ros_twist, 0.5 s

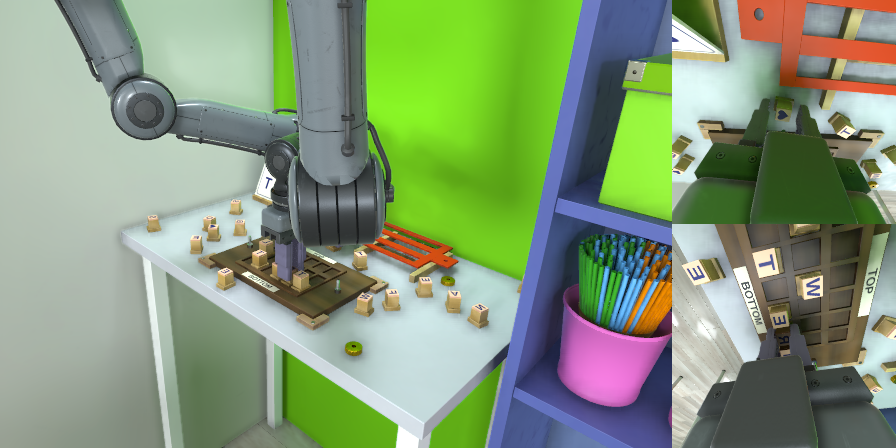R 255 -17 43, 0 0 -100, 100 -6 0, 19. L 440 35 29, 0 0 -100, -17 -99 0, 40. Base. Camera -340 -587 495, 72 57 -40, 63 -77 4

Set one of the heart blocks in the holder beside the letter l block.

right_twist: {linear: {x: 0.000, y: 0.000, z: 0.000}, angular: {x: 0.00, y: 0.00, z: 0.00}}
right_gripper: {position: 0.030}
left_twist: {linear: {x: 0.000, y: 0.000, z: 0.000}, angular: {x: 0.00, y: 0.00, z: 0.00}}
left_gripper: {position: 0.000}
cmd_vel: {linear: {x: 0.000, y: 0.000}, angular: {z: 0.000}}
